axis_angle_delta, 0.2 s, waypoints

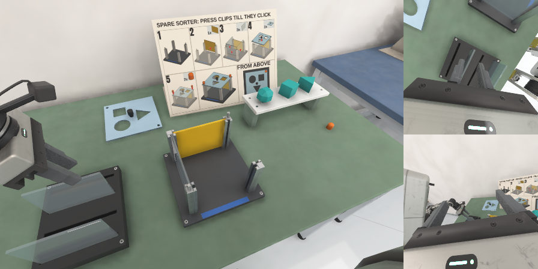R 211 -233 523, 76 64 -7, 61 -75 -25, 110. L 360 173 152, 10 -28 -95, -94 -34 0, 30. Base. Head -14 48. Camera 116 -19 462, 65 -16 -74, -24 -97 0

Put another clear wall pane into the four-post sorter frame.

right position: 0.0 0.0 0.0
left position: 0.0 2.2 -0.4; rotation: 0.04 -0.07 -1.00 8.5
base: 0.0 0.0 0.0
